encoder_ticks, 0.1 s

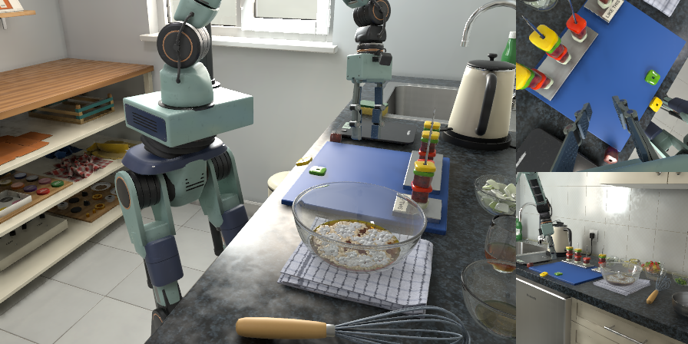R joints -39 27 12 112 -29 47 87, 378 289 83, 19 -18 -97, -29 -95 12, 48. Torso joints 419. Base. Camera 966 -628 442, -67 62 -41, 68 73 0
1606,2353,2187,3320,1722,2578,3032,48,419,0,0,2048

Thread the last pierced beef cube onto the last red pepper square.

1484,2367,2153,3310,1720,2637,3269,48,418,0,0,2048
